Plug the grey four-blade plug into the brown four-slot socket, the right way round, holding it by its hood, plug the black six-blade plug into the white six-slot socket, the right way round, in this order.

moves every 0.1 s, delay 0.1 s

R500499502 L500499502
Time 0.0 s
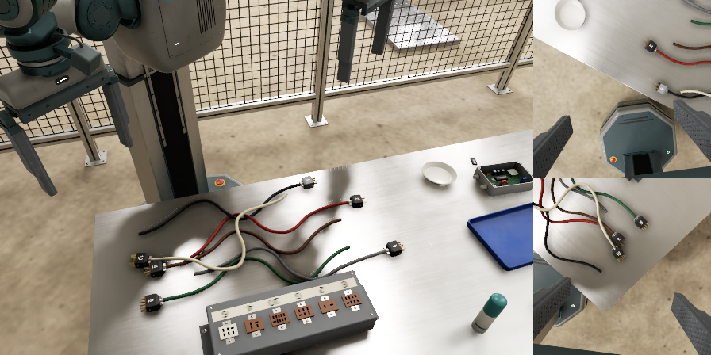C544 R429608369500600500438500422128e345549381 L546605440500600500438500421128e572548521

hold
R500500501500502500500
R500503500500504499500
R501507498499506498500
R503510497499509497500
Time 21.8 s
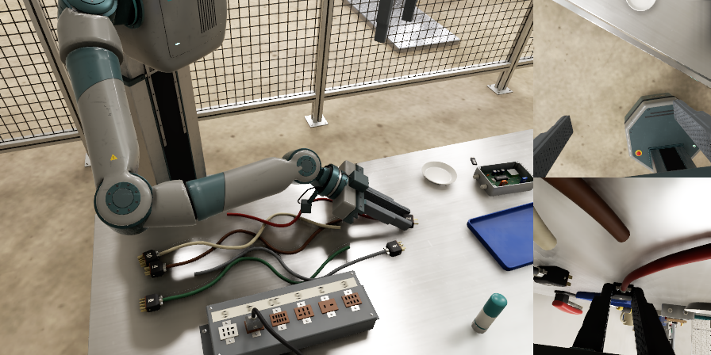C544 R573672394587547487515500599025e433638377 L571605481500600500438500421128e581554564

R490473498503499500500 L488504479488500510500
R488470498507498501500 L486504475486500512489
R486467499515496502500 L484505471484500514500
R484466500521494502500e485457476 L483506469482500514487
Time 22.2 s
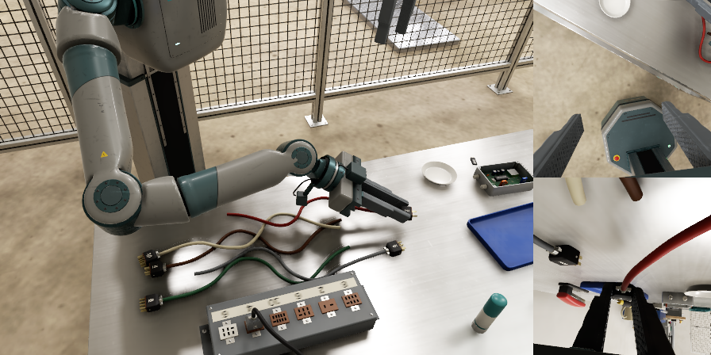C544 R570663393587548490514495599025e431634374 L567606473488598486439482423100e582559565

R482465501525493503500e482453476 L482506467482500515500e504526507
R481464501527492503500e482453478 L481506467481500516486
R480465502528492503500 L481506467481500516500
R481466503528492503500e483474489 L482506467481500516500
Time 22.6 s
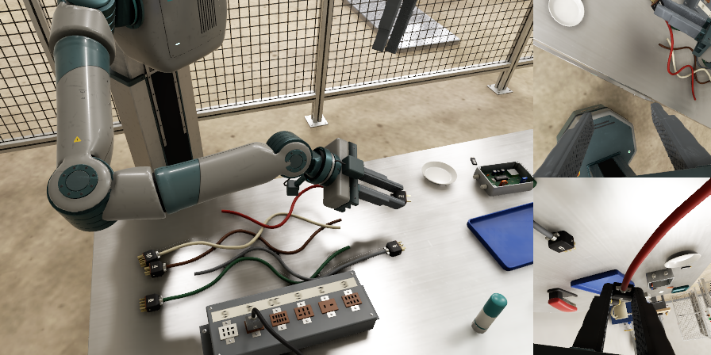C544 R564651393585551512507467594025e425619366 L562609461471589465445455430073e583568568

R479466505529492503500e486496497 L481506465480500516484
R476463507532491503500e486514503 L479507461478500518500
R471461510536490503500e487520505 L476508456475500520489
R467460514539489503500 L475508453473500522500
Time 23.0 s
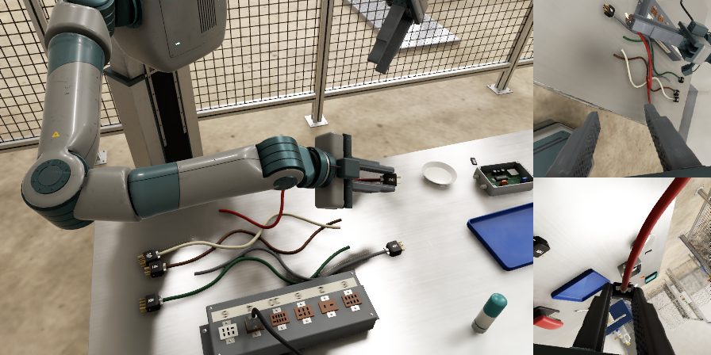C544 R558641394581548534502440580025e418615363 L556611450457574447454432442057e584580569

R466461516539489503500 L475508453473500523500
R466465517537489503500 L477508455474500522500
R468470516534490503500 L479507459476500520500
R471475516530491502500 L481506465479500517500
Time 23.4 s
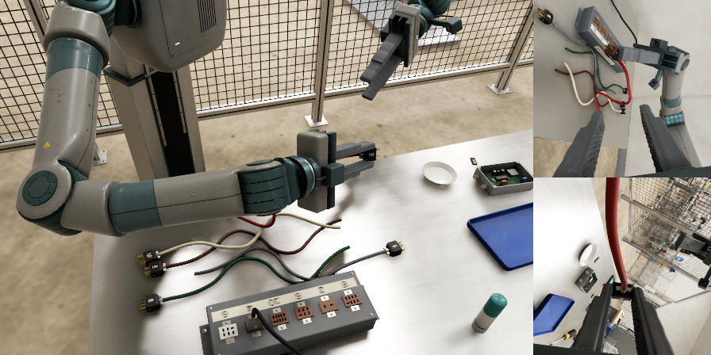C544 R545626399572527564498408540025e413621365 L548614431441536428478407472046e583602565

R474480514526492502500 L484505470482500515500
R478484513522493502500 L486504475485499512500e482549478
R482487511517495502500 L489503480488499510500
R486490510513496501500 L492502485491499508500
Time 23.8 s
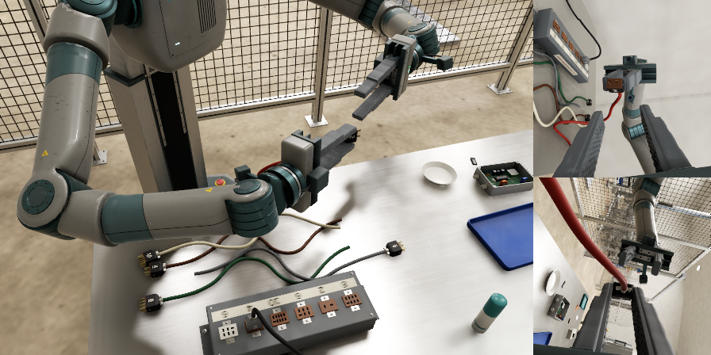C544 R536619403565507576499400510025e410627367 L543617420437510423494400493046e577623557

R490493507509497501500 L494501491494500505500e486528486
R494496505 L496500495496500503500e490518491
Le495509495
hold
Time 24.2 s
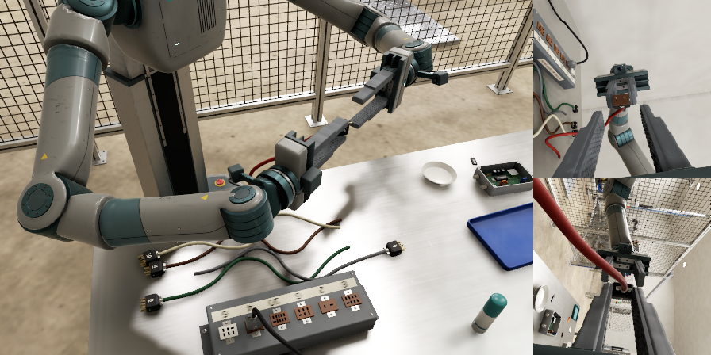C544 R533618405563500578501400500025e408630368 L541617417437500423500400500046e573632552

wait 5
R499499502
hold
hold
hold
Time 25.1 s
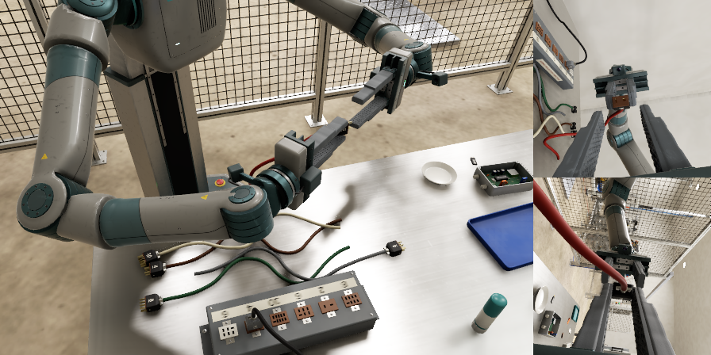C544 R533618405562500578501400500025e408630368 L541617417437500423500400500046e573633552

R500499501
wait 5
L495499497500500500494
L490499492
L485499486
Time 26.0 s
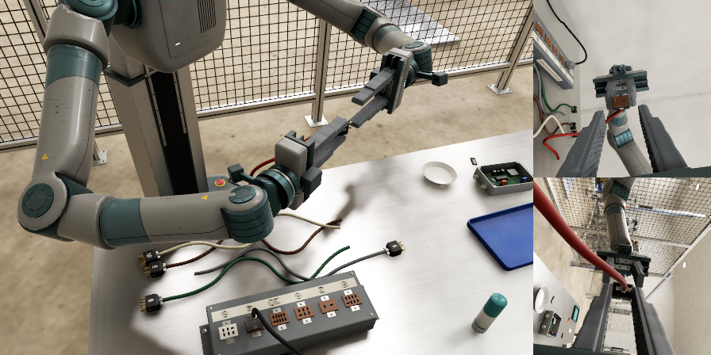C544 R533618405562500578501400500025e408630368 L541617416437500423500400500040e573633552

L484499483
L484500483
L485500485
L488500489
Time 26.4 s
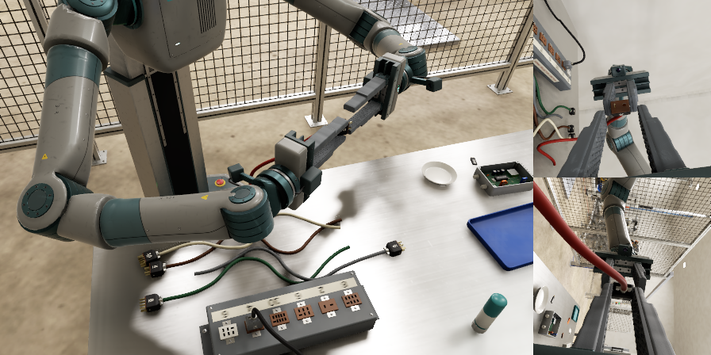C544 R533618405562500578501400500025e408630368 L536617410436500423500400500040e572633546

L492499493
L496499497
hold
hold
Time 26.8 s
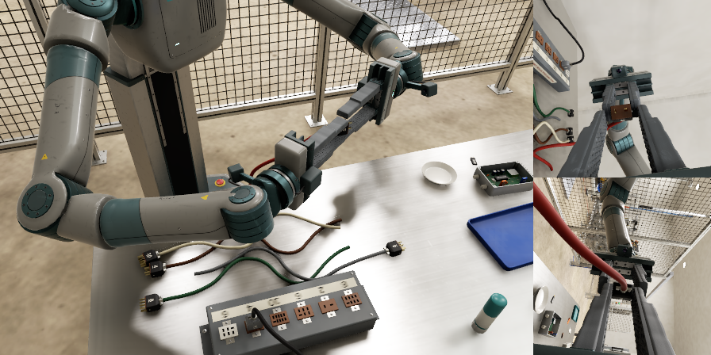C544 R533618405562500578501400500025e408630368 L532617407437500423500400500040e571634543

L499499501500500500460
hold
hold
hold
